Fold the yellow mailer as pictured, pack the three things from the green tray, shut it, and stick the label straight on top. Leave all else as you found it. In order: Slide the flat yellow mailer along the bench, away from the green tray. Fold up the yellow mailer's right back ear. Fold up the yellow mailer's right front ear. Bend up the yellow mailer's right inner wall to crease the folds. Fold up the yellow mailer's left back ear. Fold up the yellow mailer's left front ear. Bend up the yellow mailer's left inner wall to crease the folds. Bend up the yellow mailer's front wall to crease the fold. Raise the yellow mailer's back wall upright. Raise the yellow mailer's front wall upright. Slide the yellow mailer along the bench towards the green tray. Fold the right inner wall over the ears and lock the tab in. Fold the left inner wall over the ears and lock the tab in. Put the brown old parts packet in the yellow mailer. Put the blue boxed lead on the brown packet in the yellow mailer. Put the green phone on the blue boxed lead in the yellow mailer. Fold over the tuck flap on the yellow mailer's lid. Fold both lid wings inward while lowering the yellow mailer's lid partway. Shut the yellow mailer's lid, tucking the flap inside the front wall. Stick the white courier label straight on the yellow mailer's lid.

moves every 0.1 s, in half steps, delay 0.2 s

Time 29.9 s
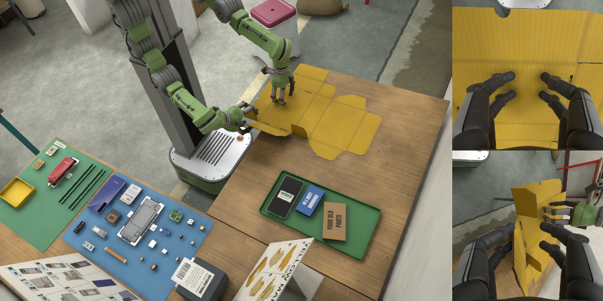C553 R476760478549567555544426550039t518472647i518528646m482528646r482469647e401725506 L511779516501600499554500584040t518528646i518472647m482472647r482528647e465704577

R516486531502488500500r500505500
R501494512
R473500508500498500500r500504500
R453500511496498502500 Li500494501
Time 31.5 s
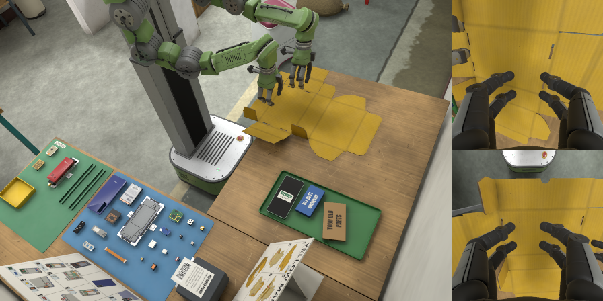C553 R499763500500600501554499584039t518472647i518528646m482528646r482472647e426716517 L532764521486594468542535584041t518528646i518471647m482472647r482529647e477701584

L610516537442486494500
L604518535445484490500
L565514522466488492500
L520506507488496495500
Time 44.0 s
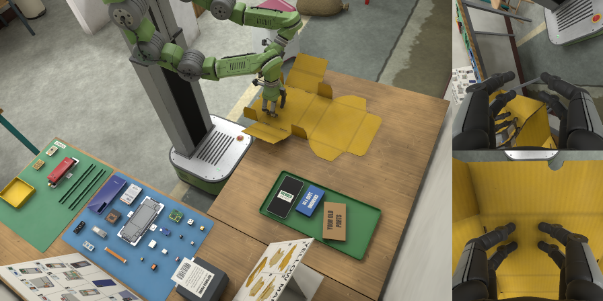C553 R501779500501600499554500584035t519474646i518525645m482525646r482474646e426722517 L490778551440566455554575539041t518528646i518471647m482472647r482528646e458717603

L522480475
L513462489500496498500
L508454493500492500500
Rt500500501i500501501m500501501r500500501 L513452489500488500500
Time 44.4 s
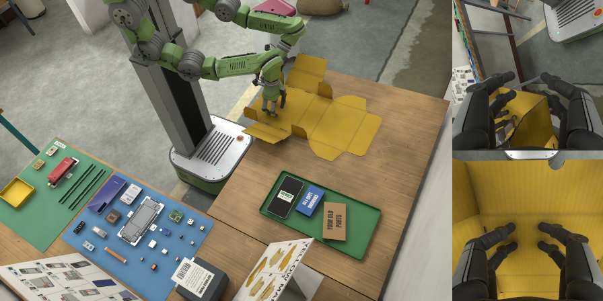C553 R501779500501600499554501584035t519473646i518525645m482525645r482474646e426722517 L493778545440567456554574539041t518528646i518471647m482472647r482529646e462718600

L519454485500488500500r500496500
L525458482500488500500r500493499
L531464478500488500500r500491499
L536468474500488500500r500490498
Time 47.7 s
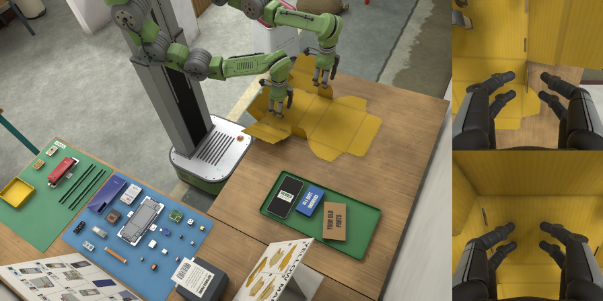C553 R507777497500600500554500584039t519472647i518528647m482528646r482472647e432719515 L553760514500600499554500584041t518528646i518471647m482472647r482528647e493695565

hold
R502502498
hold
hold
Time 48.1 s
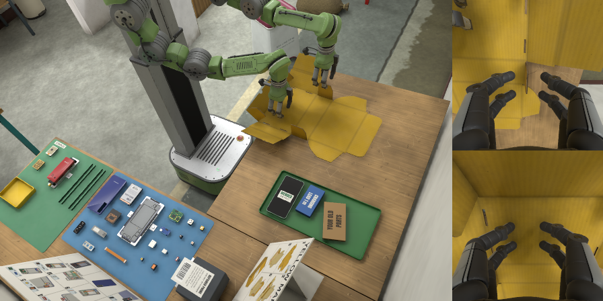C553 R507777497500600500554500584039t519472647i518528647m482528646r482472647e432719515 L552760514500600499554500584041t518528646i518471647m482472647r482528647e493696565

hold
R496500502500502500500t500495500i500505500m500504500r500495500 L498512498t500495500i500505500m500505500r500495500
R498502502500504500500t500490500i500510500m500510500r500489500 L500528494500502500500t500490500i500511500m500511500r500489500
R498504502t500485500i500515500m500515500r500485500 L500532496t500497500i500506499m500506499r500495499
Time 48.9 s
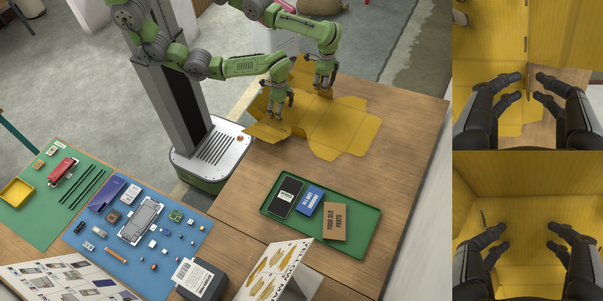C553 R507778497500600500556500583070t519456647i518543647m482543646r482457647e432719515 L553767513500600500556500583015t518517645i518486644m482486644r482514644e494696563

R496526502i500502500r500499500 Lt500500501i500501500m500500501r500500501
R494536500496500504500 Lt500505503i500491504m500491504r500509504
R494544500i500503501m500502501 Lt500509504i500488505m500488505r500510504
R494544500i500504502 Lt500504501i500493502m500493502
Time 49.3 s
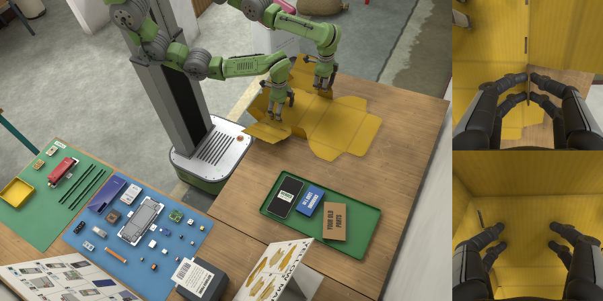C553 R508779497501600499556501583073t519455647i518544645m482544646r482454646e432719515 L552769513500600499556500583004t518512645i518491643m482491644r482510644e494697563

Rm500503502 Lt500501500m500498500r500502500
Rt499500500i500505503m500504502 Li500501500
Ri500506503 Li500501500m500501500r500499500
Rm500505502r500501501
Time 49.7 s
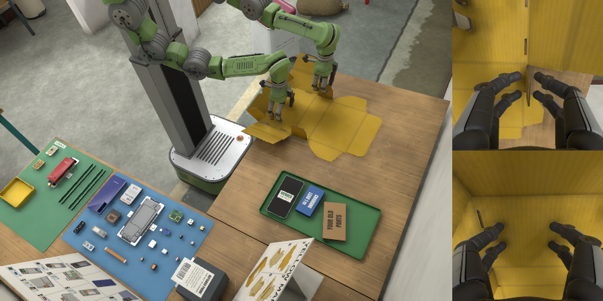C553 R508779497501600499555500583073t519454647i518543645m482544646r482453646e433719515 L552769513501600499556500583019t518517647i518483647m482483647r482518646e495697563

Ri500507503
L506504498
Rm500506501 L510506497
Ri500508502m500506501 L512506497
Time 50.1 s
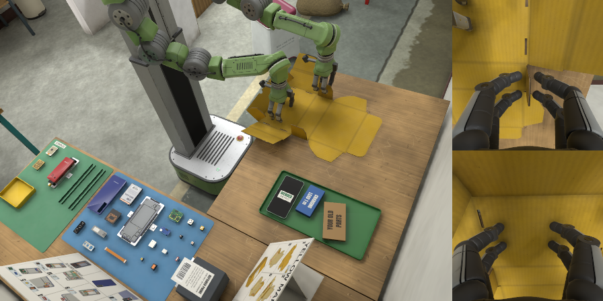C553 R508779497502600499555500583073t518454647i518544646m482544646r482454646e433719515 L552769513501600499556500583018t518517647i518483647m482483647r482517647e495697563

Rt500499500
Ri500509502m500507501 L506504498
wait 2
Ri500509502m500507501 Lt500512500i500491500m500514495r500486495
R494546502i500510503r500501502
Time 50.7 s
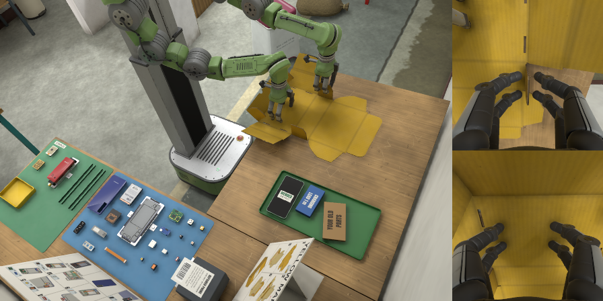C553 R508779497502600499555500584074t518454646i518545646m482545647r482454646e433719515 L553769513501600499556500583018t518517647i518483647m482483647r482517647e496696562

Rm500508501 Li500491500m500514494r500486494
Li500493500m500513494r500487494
Ri500510502 Lm500513493r500487493
hold
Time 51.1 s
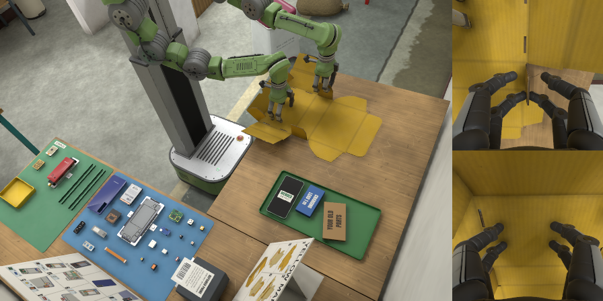C553 R508779496502600499555500584075t518454647i518545647m482546647r482454647e433719515 L553769513501600499556500583039t518529647i518474647m482492644r482508644e496696562

Ri500511502m500506500r500500501
hold
Rr500499501
Ri500511501m500505500
hold
Ri500512501
Rm500503500 L504504498498500498500
Rm500502500e498510506 L498502500493500488500e464554526
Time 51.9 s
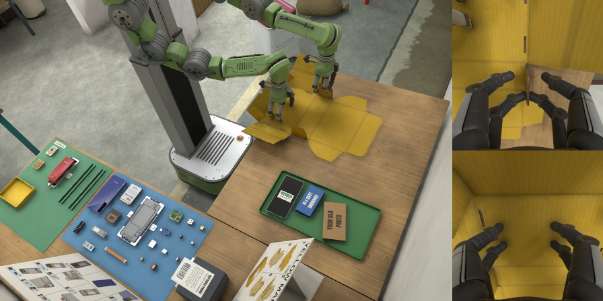C553 R508779496501600499555500584075t518454647i518545647m482548647r482455647e433719515 L553769513500600499556500583043t518529647i518471647m482493643r482507643e496696562

L492500505485500477500
Rm500501500r500498501 L485498509480500471500
L483498511478500469500
Ri500513502m500500499 L481500511478500467500
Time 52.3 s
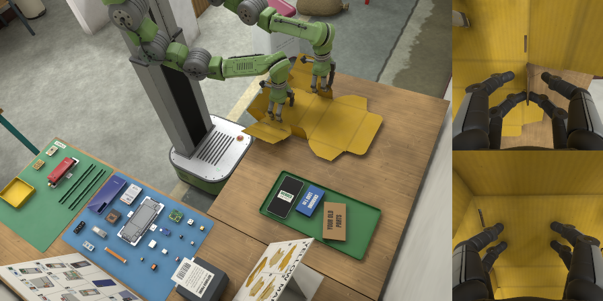C553 R508779496501600499555500584075t518454647i518545646m482548647r482455647e433719515 L552769514510599493556500583043t518529647i518471647m482493643r482507643e488706568

L481504511478500467500
L479504511480500469500
Rm500498501 L477504513484500475500
Ri500514501m500498501 L475502514495500492500
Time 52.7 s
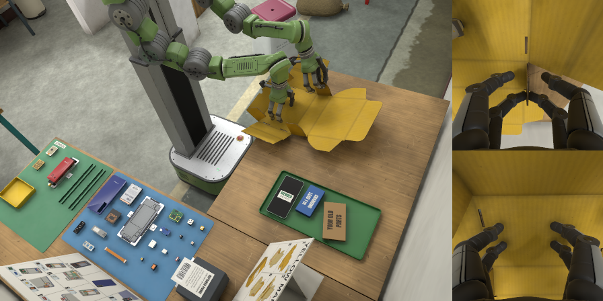C553 R508779497501600499555500584075t518454647i518545646m482548646r482454647e433719515 L548768516534591477556500583043t518529647i518471647m482493643r482507643e471722581

L475502514505500508500
Ri500515501 L477504513513500521500
Rm500498500 L477508515518500527500
Ri500516501 L477512517520500527500
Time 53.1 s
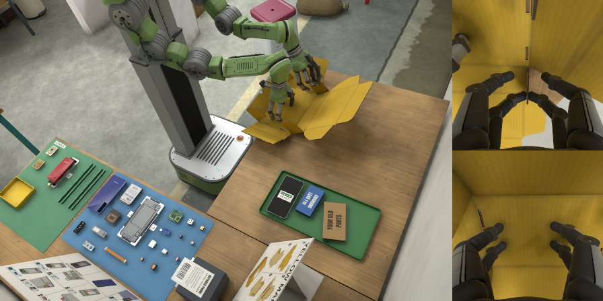C553 R508779497501600499555500584075t518454647i518545646m482547646r482454647e433719515 L542767519541587472556500583043t518529647i518471647m482493643r482507643e462727588

L477516517518500529500
Rm500497500 L481520515518500529500
Ri500517501 L483524513520500529500
L485528511520500529500
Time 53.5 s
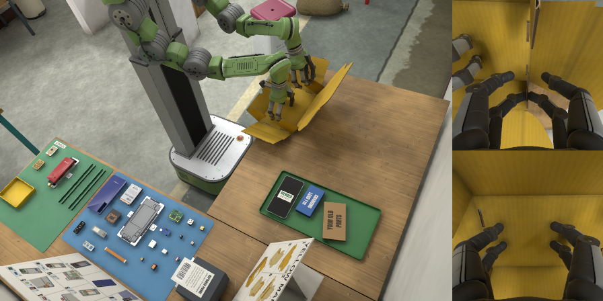C553 R508779497501600499555500584075t518454647i518545646m482547646r482454647e433719515 L536768523524596484555500583043t518529647i518471647m482493643r482507643e467722584

L487532509518500527500
Rm500498501r500498501 L494526506511500519500
Ri500517501
Ri500518501 L504510498
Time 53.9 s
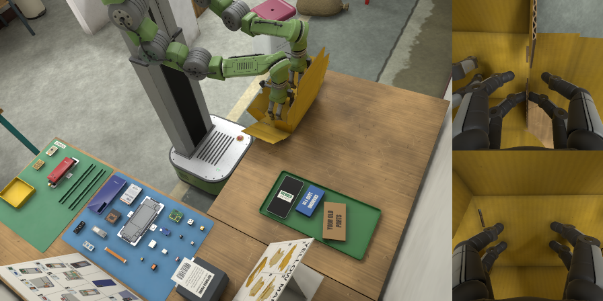C553 R508779496501600499555500584075t518454647i518545646m482546646r482454647e433719515 L531772526504600497556500583043t518529647i518471647m482493643r482507643e473717579

L504510498502500502500
hold
Rt500501500i500512502m500497500r500500501
R494536502t500507500i500496501m500493500r500506500
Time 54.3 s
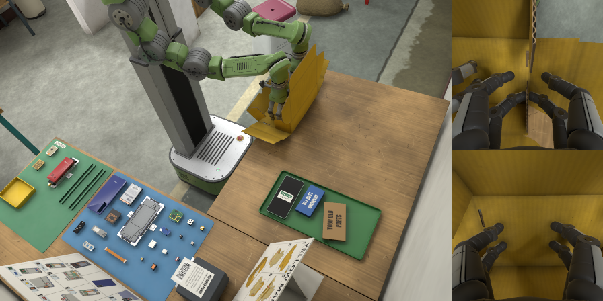C553 R508779496501600499555500584075t518454647i518545646m482546647r482454647e433719515 L530773527501600499556500583043t518529647i518471647m482493643r482507643e474716579

R494524502498504504500t500512500i500488501m500488500r500512500
R494504502500504504500t500512500m500488500
R494480502500502502500t500512500i500488500m500488500
R496446502t500512500i500488500m500488500r500512500
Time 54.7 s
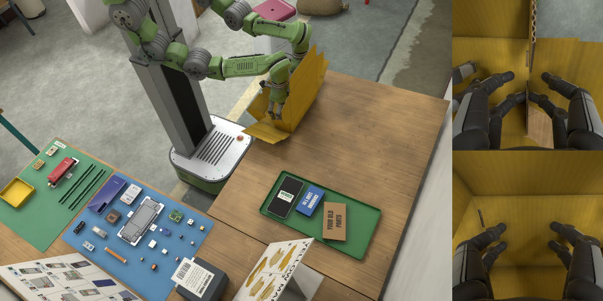C553 R508779497501600500555500583068t518460647i518544646m482542647r482454646e433719515 L531773527501600499556500583043t518529647i518471647m482493642r482507642e474716579

R496418502t500512500i500488500m500488500r500512500
R478422499496500494500t500510500i500488500m500488500r500512500
R454436493491500487500t500505500i500489500m500495500r500512500
R431458488487500481500t500503500i500494500m500495500r500505500
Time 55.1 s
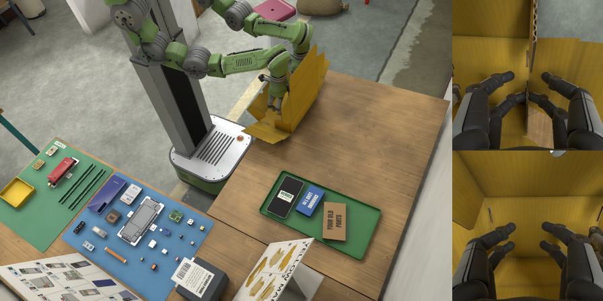C553 R507769497501600500556500583037t518476647i518529647m482527647r482470647e432716515 L531773527501600499556500583043t518529647i518471647m482493642r482507642e474716579

R417478485483500477500m500498500r500503500
R411488484483502477500t500511496i500485494m500484494r500514495
R411490484483502477500t501500500i500499500m500499500r500502500
R433506486487500481500t500498501m500502501
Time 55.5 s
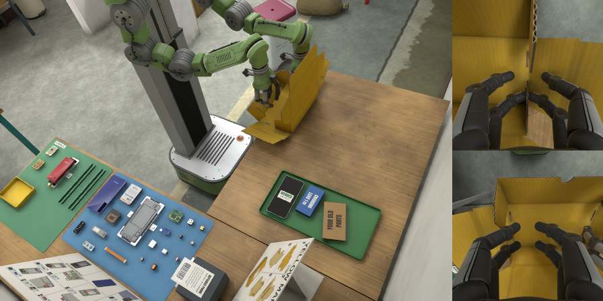C553 R494759494515598491556500583022t518481647i518520647m482520647r482480647e414721519 L531773527501600499556500583043t518529647i518471647m482493642r482507642e474716579

R461526489491500489500i500506502
R484538493
R498540498
R504534498500500500500
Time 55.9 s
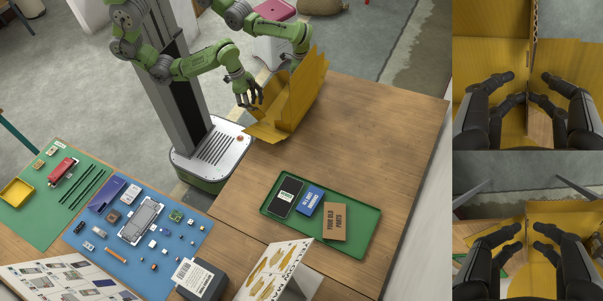C553 R480760491528594481556500583018t518483647i518517646m482517646r482483646e394728524 L531773527501600499556500583043t518529647i518471647m482493642r482507642e474716579

R504524498
R502514498
hold
hold
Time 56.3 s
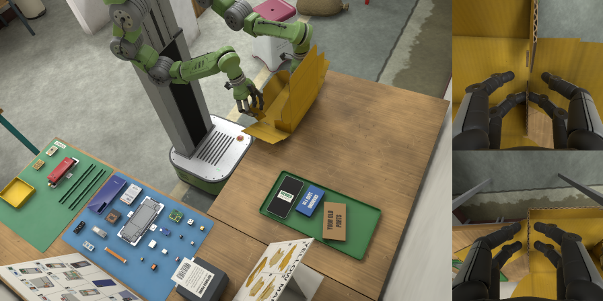C553 R481767490528594481556500583019t518482647i518518646m482518646r482482647e392730524 L531773527501600499556500583043t518529647i518471647m482493642r482507642e474716579

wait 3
R500498502
hold
hold
Rt500495500i500505500m500496500r500503500
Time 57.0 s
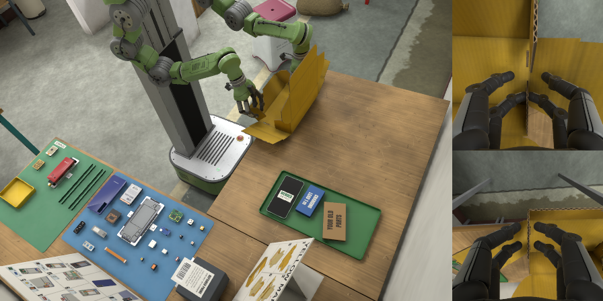C553 R481768490528594481556500583019t518482647i518518646m482518646r482482647e392730524 L531773527501600499556500583043t518529647i518471647m482493642r482507642e474716579

Rt500493500i500506501m500486495r500514495
Rm500486495
Ri500503500m500486494r500514494
Rm500488495r500512495
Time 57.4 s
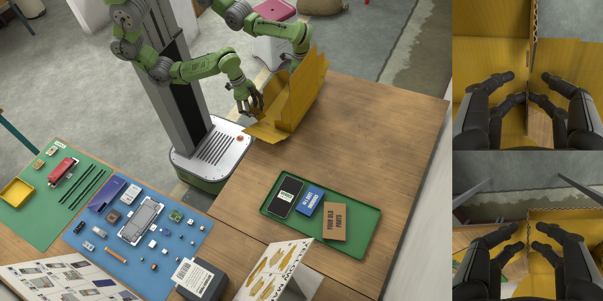C553 R481768490528594481556500583029t518477647i518522647m482510644r482490644e392730524 L531773527501600499556500583043t518529647i518471647m482493642r482507642e474716579

Rm500487493r500513493
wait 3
R510500495509500515500
R521500489520500531500
R525500484526500538500
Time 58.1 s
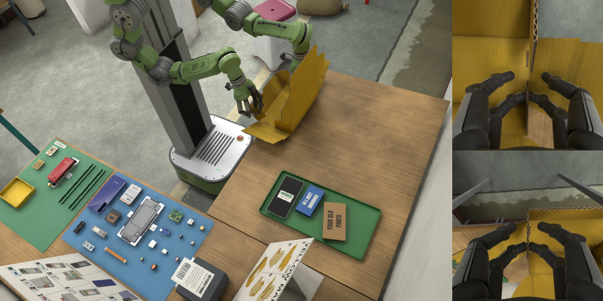C553 R481768490527595482556500583033t518475647i518524647m482507643r482493643e396729523 L531773527501600499556500583043t518529647i518471647m482493642r482507642e474716579

R525502484526500538500
R523504485524500536500e597456456 Le502500500
R521508485522500533500
R521514485515500523500
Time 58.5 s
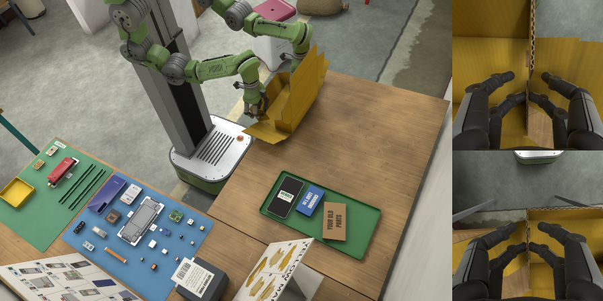C553 R485768488503600498556500583033t518475647i518524647m482507642r482493642e413722516 L531773527501600499556500583043t518529647i518471647m482493642r482507642e474716579

R519522487507500510500
R515528491
R512530493
R506522496
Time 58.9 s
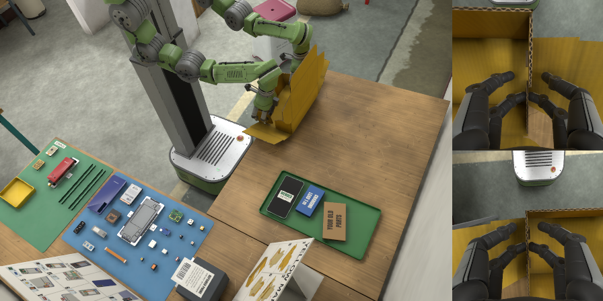C553 R490771485486599509556500583033t518475647i518524647m482507642r482493642e428715509 L531773527501600499556500583043t518529647i518471647m482493642r482507642e474716579

hold
hold
Lt500491500i500508500
Lt500486501i500511499
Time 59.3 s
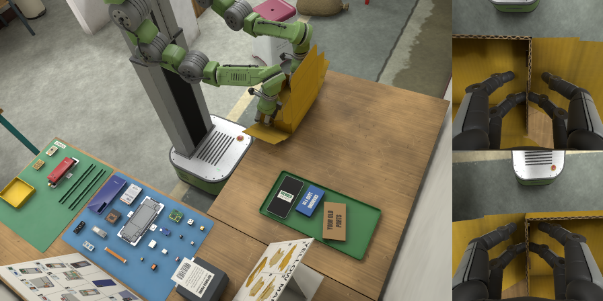C553 R492774483486599510556500583033t518475647i518524647m482507642r482493642e430715508 L531773527501600499556500583043t518529647i518471647m482493642r482507642e474716579

Lt500485500i500513498
Lt500484498i500513497
Lt500488498i500512497
Lt500492498i500511497
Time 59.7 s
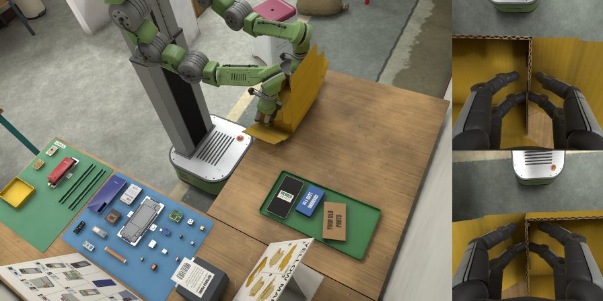C553 R492774483486599510556500583033t518475647i518524647m482507642r482493642e430716508 L531773527501600499556500583021t518517647i518480646m482493642r482507642e474716579

Lt500492497i500511497
Lt500491497i500511497
hold
Lt500497498
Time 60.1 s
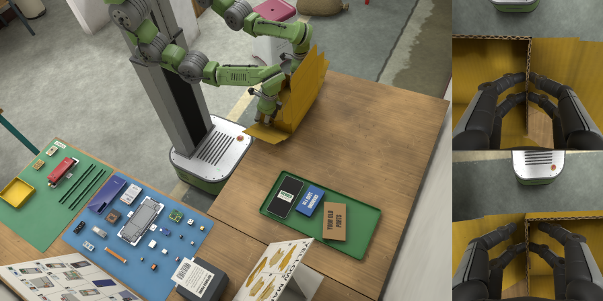C553 R492774483486599509556500583033t518475647i518524647m482507642r482493642e429716508 L531773527501600499556500583000t518506646i518491644m482493642r482507642e474716579

Lt500496496
Lt500495495
Lt500493494
Lt500490495i500508497
Lt500488495
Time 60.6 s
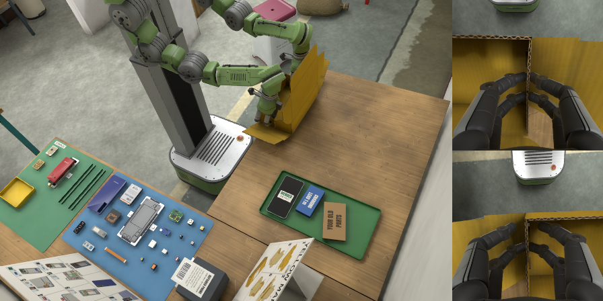C553 R492774483486599509556500583033t518475647i518524647m482507642r482493642e429716508 L531773527501600499556500583000t518507645i518493644m482493642r482507642e474716579

R502504498 L504506498
R510502495500498500500 L512504495
R519502491 L519504491500498500500
R523502487500498500500 L523504489500496500500
R517502489 L518504493500496500500
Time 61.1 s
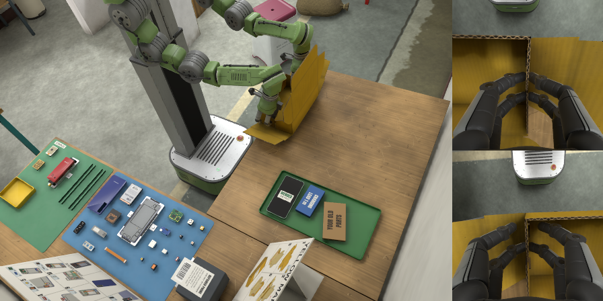C553 R493774483486599509556500583033t518475647i518524647m482507642r482493642e431715507 L532773526501600500556500583000t518506645i518492645m482493642r482507642e475715578

L508504497
R500500502
hold
L500504500
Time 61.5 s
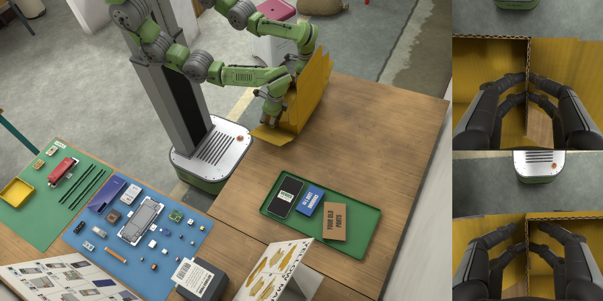C553 R496774481486598510555500584033t518475647i518524647m482507642r482493642e434713506 L536773524501600500554500584000t518505645i518491645m482493642r482507642e477714576

R498502500
B502499501
B507496503
B515492506
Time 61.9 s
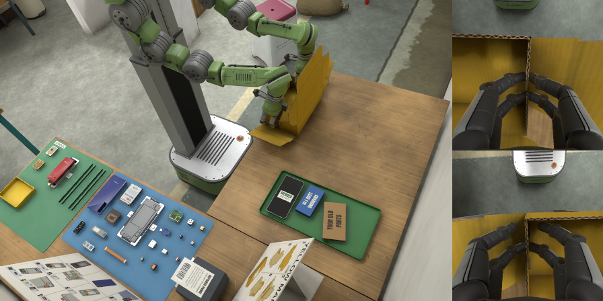C553 R496774481486599509555500584033t518475647i518524647m482507642r482493642e434713505 L536773524501600499554500584000t518505645i518491645m482493642r482507642e477714576

B524488510
B532483513
B538480516
B543478518
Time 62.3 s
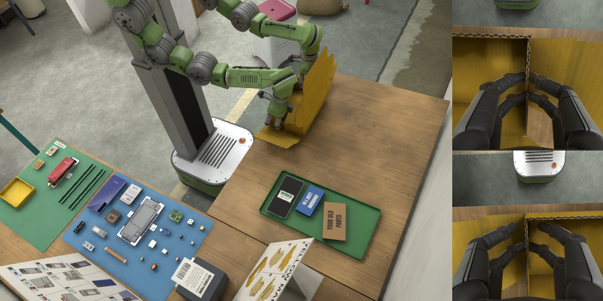C553 R503774476486599509553500585033t518475647i518524647m482507642r482493642e439713500 L541773521501600499552500585000t519505645i518491645m482493642r482507642e481714571

B547476519
B548475520
B549475521
B548475520
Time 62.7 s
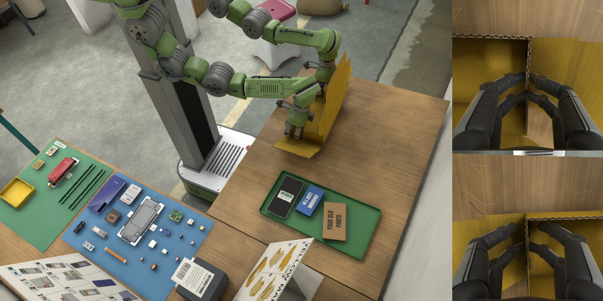C553 R520774462485599508548500588033t518475647i518524647m482507642r482493642e454713485 L555773509501600500547500588000t518505645i518491645m482493642r482507642e492714558

B546476519
B542478518
B537481515
B530484512
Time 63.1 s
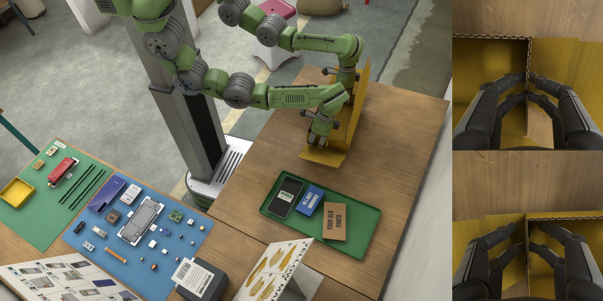C553 R539774450485599507543500590033t518475647i518524647m482507642r482493642e472713468 L571773499501600500542500591000t518505645i518491645m482493642r482507642e505714543

B523488510
B514493507
B506497503
hold
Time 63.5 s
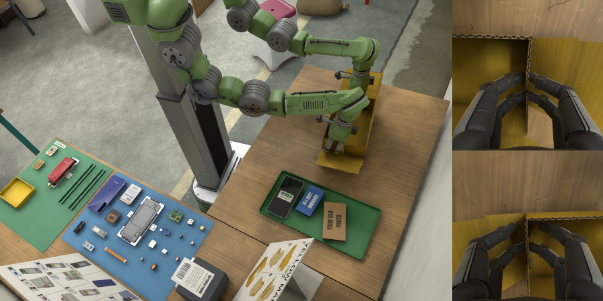C553 R550774443485599507539500592033t518475647i518524647m482507642r482493642e484713457 L581773493501600500538500592000t518505645i518491645m482493642r482507642e514714534

hold
hold
hold
hold
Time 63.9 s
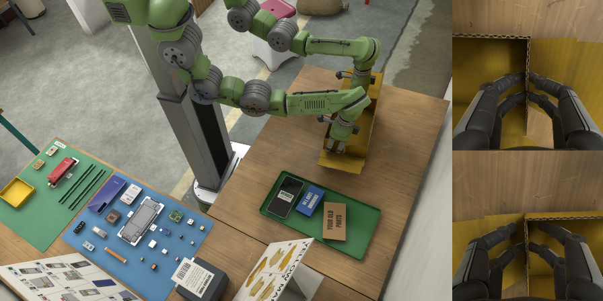C553 R551774443485599507539500592033t518475647i518524647m482507642r482493642e485713456 L581773493501600500538500592000t518505645i518491645m482493642r482507642e515714533

R498500500 L500500500
hold
L500500500
Rm500491496r500509496
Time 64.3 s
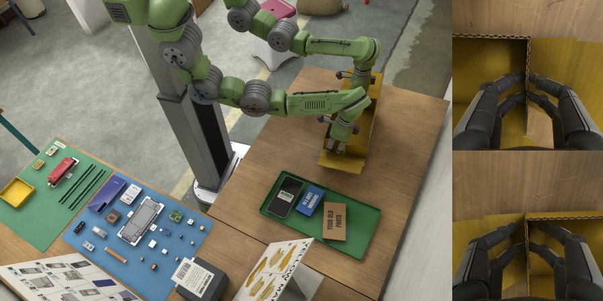C553 R551774443484599507539500592033t518475647i518524647m482507642r482493642e485713456 L581773493501600500538500592000t518505645i518491645m482493642r482507642e515714533

R500498500m500497499r500503499 L500506500
Rm500501500r500499500 L500510500
R498498500t500498500i500502500m500501500r500499500
R500492500498500498500t500497500i500503500m500501500r500499500
R506462494495500488500t500497500i500504500m500502500r500498500
R511430485491498477500t500494500i500506500m500508501r500492501
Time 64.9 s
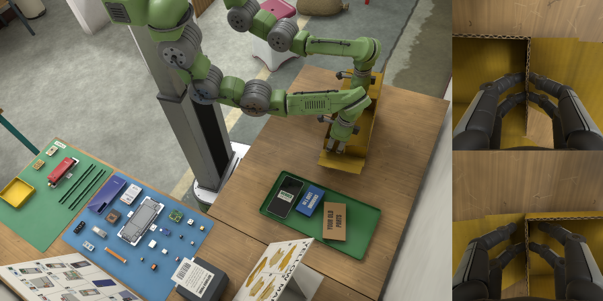C553 R551773443485599507539500592035t518474647i518525647m482509643r482491643e485713456 L582773493501600500538500592000t518505645i518491645m482493642r482507642e515714533

R502424462498498476500t500490500i500510500m500521503r500479503 Lt500498500
R492434435507500480500t500492500m500522503r500479503
R484448411517500485500t500497500i500504500m500517502r500484502 Lt500496499
R477460396523500489500m500509501r500491501 Lt500493498i500508497
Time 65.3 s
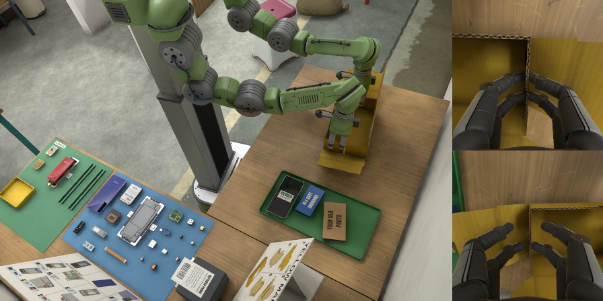C553 R552762438498600503538498592047t518468647i518531647m482517644r482483644e480713456 L582773493501600499538500592000t518506645i518492645m482493642r482507642e515714533

R471478390527500490500 Lt500491496
R467496388531500488500 Lt500489495
R467514390531500486500m500501500
R470524400529500488500r500499500e499492416 Le502500498
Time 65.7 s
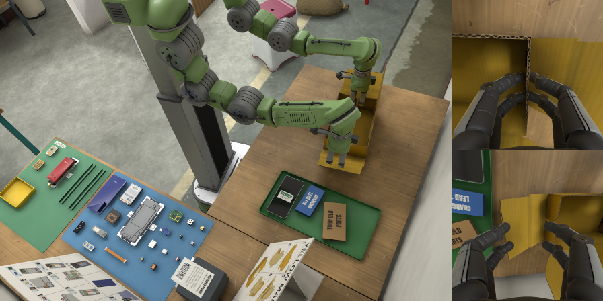C553 R548753417508598519537479590055t518465647i518536647m482534646r482466646e478708443 L582773493501600500538500592000t518506646i518492645m482493642r482507642e515714533

R480518439518500493500m500501500
hold
R500498502
hold
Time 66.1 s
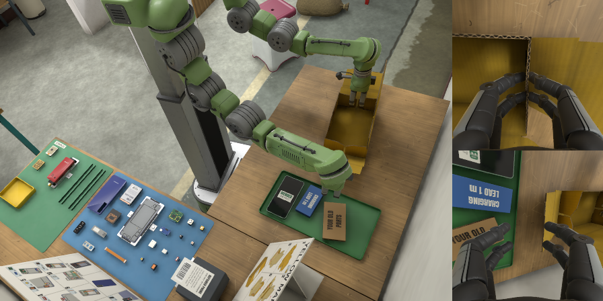C553 R542756397516590540534457584055t518465647i518535647m482534646r482465646e477706427 L582773492501600500538500592000t518505646i518491645m482493642r482507642e515714533

hold
hold
R500500502
R500508504 Le502492500
